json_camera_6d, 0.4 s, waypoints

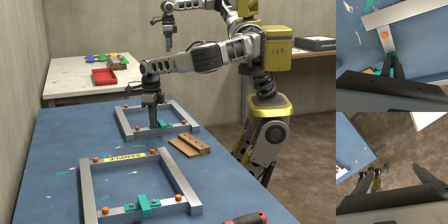R 7 -338 2045, 5 95 31, 9 -31 95, 110. L -55 39 1458, 5 95 31, 26 -31 92, 9. Base. Camera 533, -5 -95 -31
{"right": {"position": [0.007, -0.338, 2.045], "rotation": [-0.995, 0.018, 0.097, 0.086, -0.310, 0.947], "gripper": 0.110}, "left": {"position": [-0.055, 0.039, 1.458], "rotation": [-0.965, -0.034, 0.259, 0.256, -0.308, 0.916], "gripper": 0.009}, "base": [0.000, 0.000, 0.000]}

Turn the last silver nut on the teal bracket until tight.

{"right": {"position": [0.007, -0.339, 2.045], "rotation": [-0.995, 0.018, 0.097, 0.086, -0.310, 0.947], "gripper": 0.110}, "left": {"position": [-0.055, 0.039, 1.458], "rotation": [-0.961, -0.038, 0.273, 0.271, -0.307, 0.912], "gripper": 0.024}, "base": [0.000, 0.000, 0.000]}
